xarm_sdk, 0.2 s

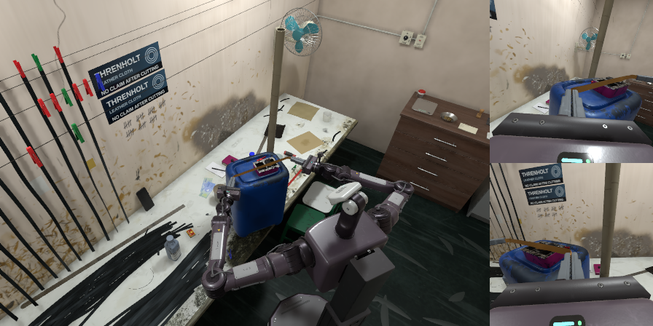R 612 -118 527, 82 57 -5, 57 -82 -1, 2. L 607 244 519, 83 -56 -3, -56 -83 5, 2. Base. Camera -429 654 1706, 66 -30 -69, -41 -91 1
right.set_servo_cartesian([611.9, -117.7, 526.9, -174.1, -86.9, 29.1])
right.set_gripper_position(13)
left.set_servo_cartesian([607.2, 244.4, 519.3, 125.5, -86.8, 20.5])
left.set_gripper_position(12)
base.move(0.0, 0.0, 0.0)

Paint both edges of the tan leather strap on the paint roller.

right.set_servo_cartesian([611.6, -88.3, 527.5, -180.3, -86.0, 35.3])
right.set_gripper_position(0)
left.set_servo_cartesian([606.5, 277.5, 514.7, 113.5, -86.5, 32.8])
left.set_gripper_position(0)
